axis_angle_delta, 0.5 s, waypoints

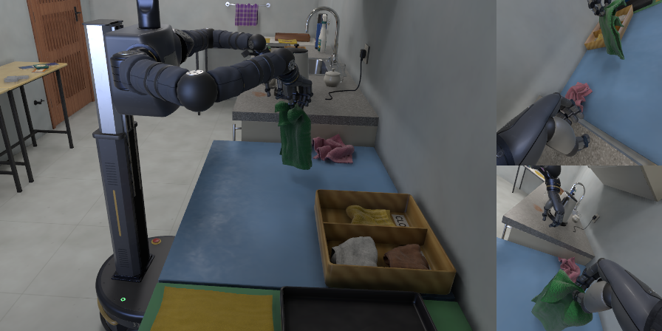R 540 -52 277, 8 19 -98, 37 91 20, 2, tips 15 42 123, 20 60 127, 3 59 127, -12 48 121, -28 52 109. L 448 302 212, 0 0 -100, -86 51 0, 30, tips 15 -25 124, 21 -69 125, 4 -70 125, -13 -70 122, -28 -71 109. Base. Camera 558 -1333 670, -11 89 -43, 99 14 2

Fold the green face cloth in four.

right position: -5.0 4.8 -3.1; rotation: 0.20 -0.03 0.98 12.5; gripper: 0.0; thumb: 0.3 2.3 -1.1; index: 0.0 -2.0 -0.8; middle: 0.2 -1.0 -0.5; ring: 0.0 0.0 0.0; little: 0.0 0.0 0.0
left position: 0.0 0.0 0.0; gripper: 3.0; thumb: 0.0 0.0 0.0; index: 0.0 0.0 0.0; middle: 0.0 0.0 0.0; ring: 0.0 0.0 0.0; little: 0.0 0.0 0.0
base: 0.0 0.0 0.0
